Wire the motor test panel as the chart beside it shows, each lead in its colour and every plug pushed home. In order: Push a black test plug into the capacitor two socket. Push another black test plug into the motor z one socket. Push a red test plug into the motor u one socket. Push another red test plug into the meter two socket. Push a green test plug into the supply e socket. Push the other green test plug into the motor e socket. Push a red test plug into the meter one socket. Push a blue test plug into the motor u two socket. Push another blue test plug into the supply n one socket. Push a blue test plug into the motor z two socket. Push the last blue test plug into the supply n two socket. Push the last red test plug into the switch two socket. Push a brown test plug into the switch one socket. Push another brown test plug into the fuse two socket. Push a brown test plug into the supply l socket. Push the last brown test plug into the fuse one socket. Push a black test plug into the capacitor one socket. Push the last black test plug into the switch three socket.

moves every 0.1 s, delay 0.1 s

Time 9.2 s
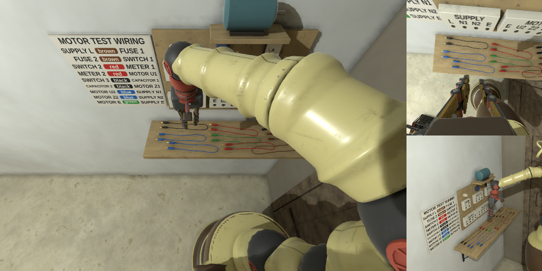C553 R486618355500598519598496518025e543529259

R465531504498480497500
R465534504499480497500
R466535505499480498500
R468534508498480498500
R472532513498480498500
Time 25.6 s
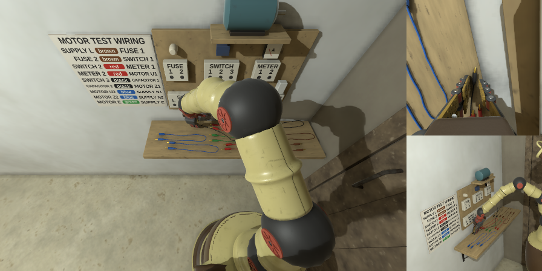C553 R491679406509591542520457588017e522552303

hold
hold
R502501499499500500497
R502497498
R501490495
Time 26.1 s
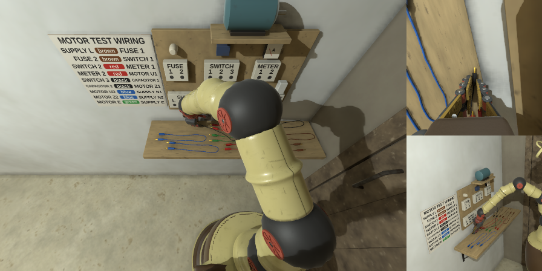C553 R492679405509590542519457588011e523551302

R500487489
R499489483
R499496479499500500503
R499500483
hold
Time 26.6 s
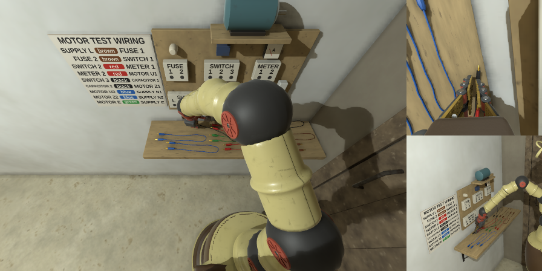C553 R491676398509591541519458589008e524548297

hold
R501499499
hold
hold
hold
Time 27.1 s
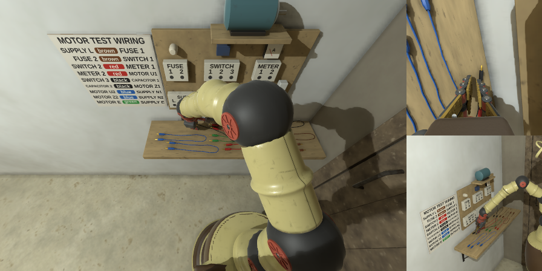C554 R491677398509591541519458589010e524548296

R501497499500500500490
R501497499500500500515
R501497499
hold
hold
hold
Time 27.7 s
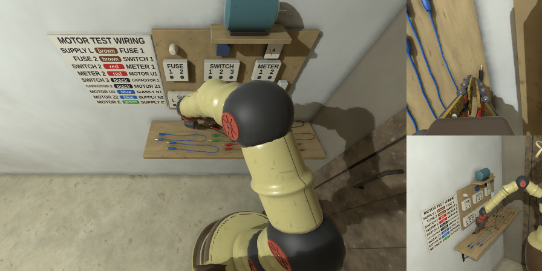C554 R491676397509591541519458589012e524548296

hold
hold
hold
R501497499
R500493496
R500487493
